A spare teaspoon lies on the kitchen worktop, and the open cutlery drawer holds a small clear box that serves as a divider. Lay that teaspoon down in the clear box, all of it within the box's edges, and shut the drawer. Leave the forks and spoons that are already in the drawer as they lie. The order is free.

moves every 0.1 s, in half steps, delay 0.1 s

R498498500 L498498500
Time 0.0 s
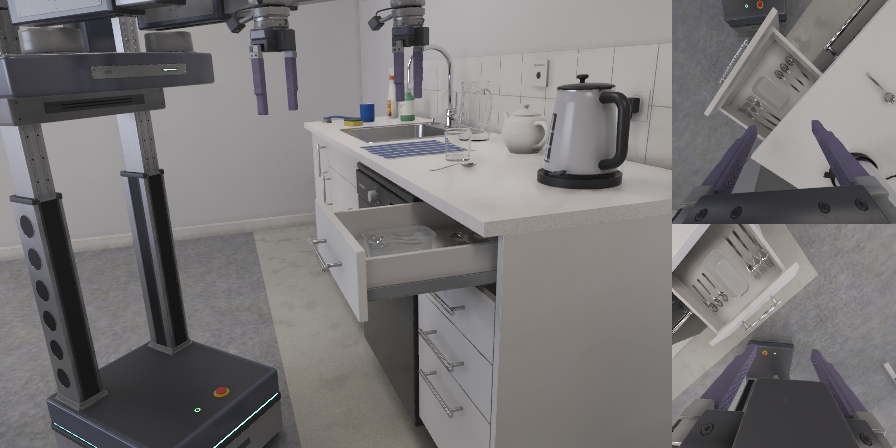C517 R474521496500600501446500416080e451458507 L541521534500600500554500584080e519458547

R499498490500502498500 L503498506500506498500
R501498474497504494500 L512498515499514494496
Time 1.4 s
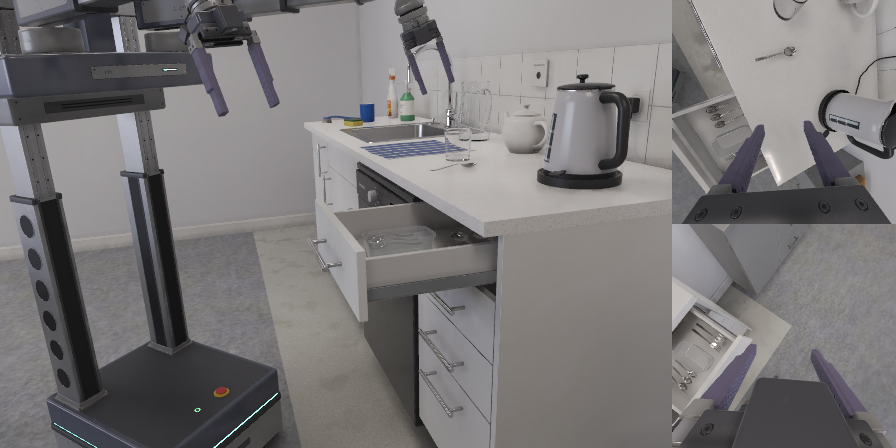C517 R467514438532590470424505435080e429458475 L564516565537593504592463489057e517458573

R460472406482516484500 L529480559528552482500
R458472408484514484500 L525478557530552484496
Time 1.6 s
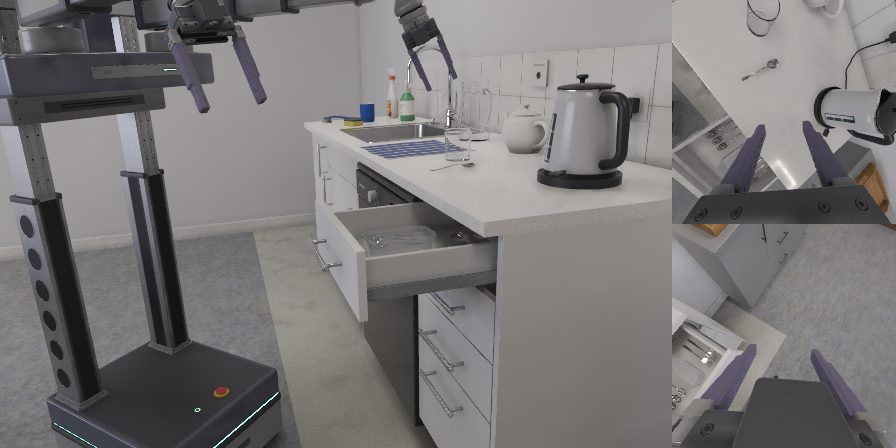C517 R463512428536585462421506439080e424458470 L567514571544590506586460468054e516458578

R454470409484514486500 L525478555533550486500
R450468409482516486500 L525476557534548486497
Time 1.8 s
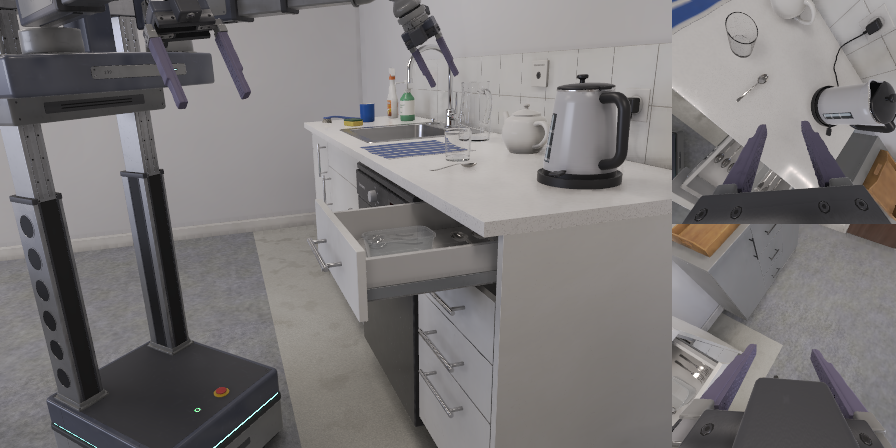C517 R460510420538582458419507442080e421458468 L569513576548587507578460453050e516458580

R452468419482514488500 L523476556536548485500
R455472433485512490500 L519474554537546487497
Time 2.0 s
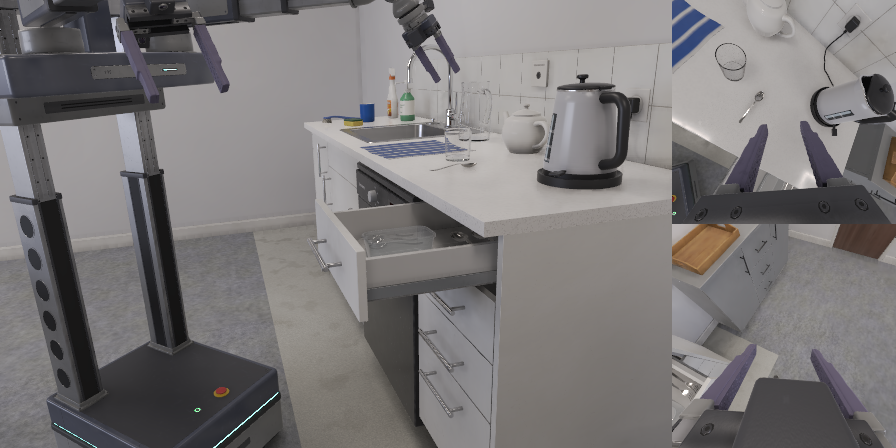C517 R455507411539578450416508446080e416458463 L572511582554584509567464435047e515458584

R461476448489510491500 L519474554539546489500
R471482461491508495500 L519472554541546489497
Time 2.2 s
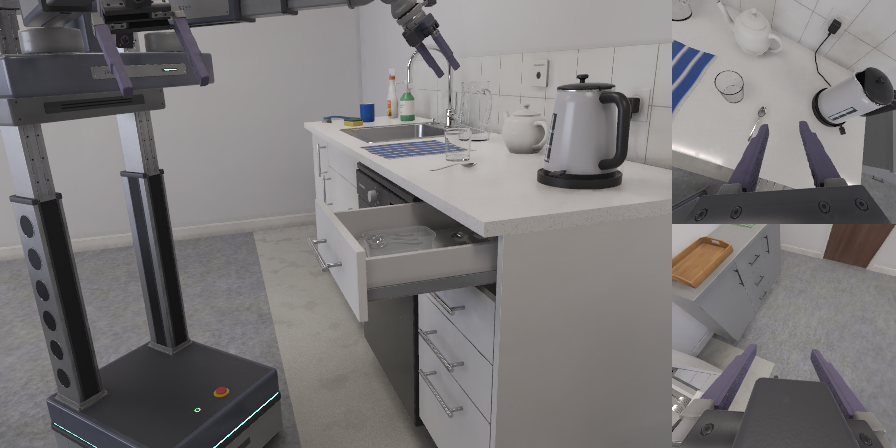C517 R449504403540573444414508450080e410458459 L574508589561579511549474417044e513458590

R483488476494504497500 L516474550539540489500
R493492491 L511476543535534492500
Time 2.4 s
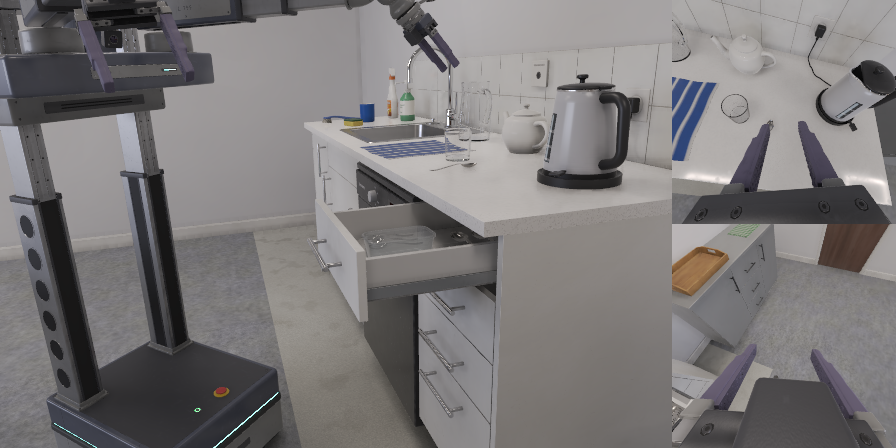C517 R448503400539571442413508451080e409458458 L576506593564576512538482409041e512458592

L508480533528526495500
L505484524522520495500
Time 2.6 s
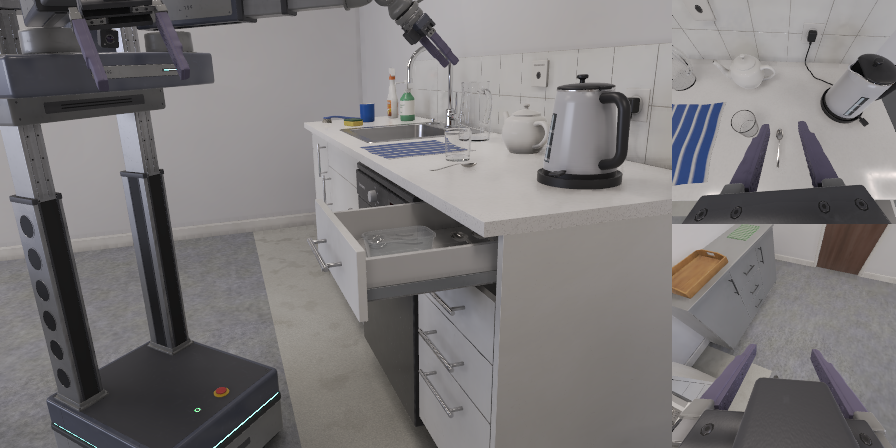C517 R447502400540571441413508451080e408458457 L577504597568572513526493404041e511458596

L502490514514512496500
L501494506
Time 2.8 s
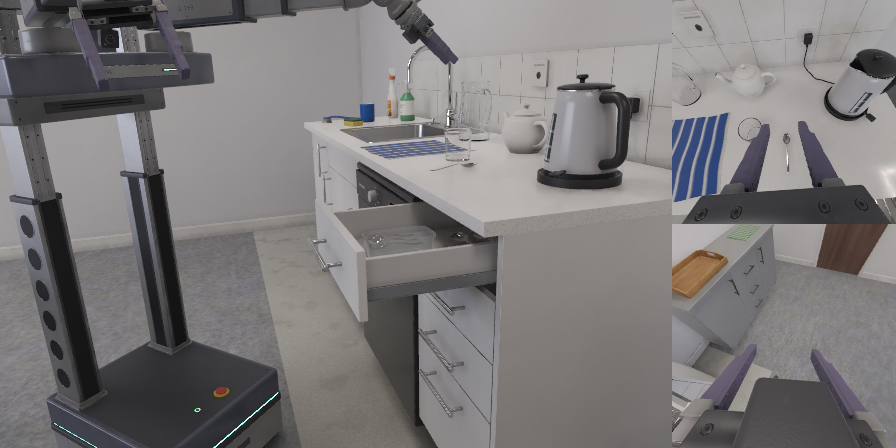C517 R447502400540571441413508451080e408458458 L578502599570570514520499402041e510458598

hold
R498498500
hold
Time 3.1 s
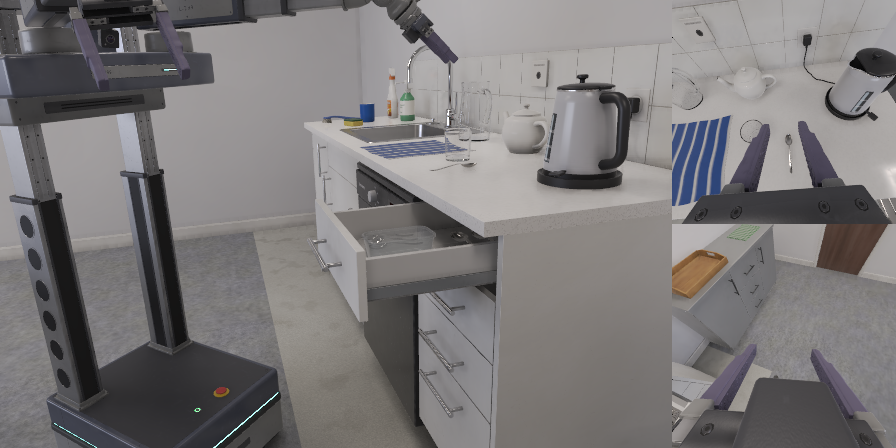C517 R447502400540571441413508451080e408458458 L578502600570570514519500402041e510458598

L498498500
hold
hold
R498498502
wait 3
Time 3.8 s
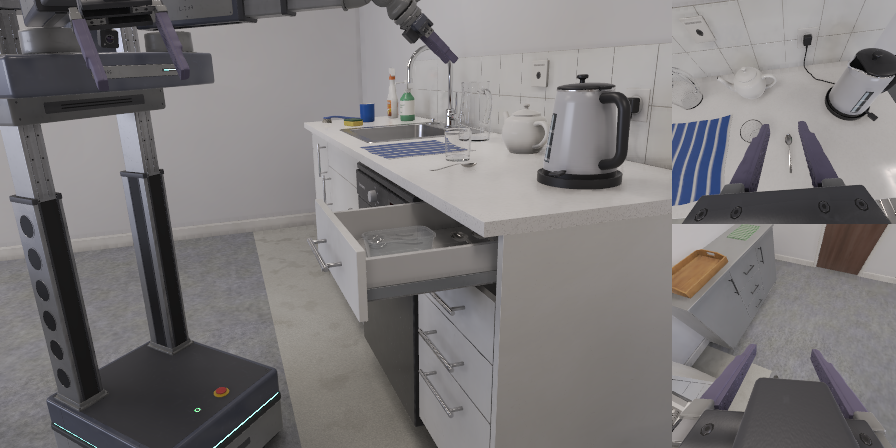C517 R447503400540571441413508451080e408458458 L578502600570570514519500402041e510458598

R500500500 L498500502
R500506500e500508500 L498508502e500508500
R498516500e500520500 L500518500e500520500
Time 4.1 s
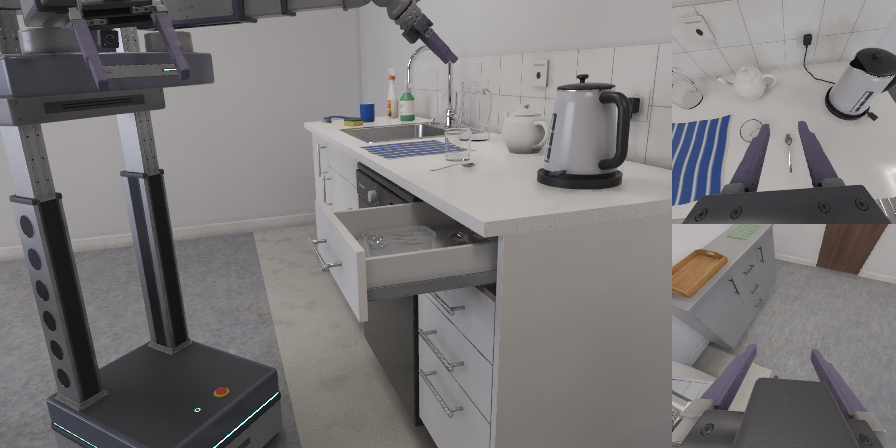C517 R447503400540571441413508451080e408459458 L578503600570570514519500402041e510459598

R498528502e498530502 L500528500e500530500
R500536500e500538500 L500536500e500538500
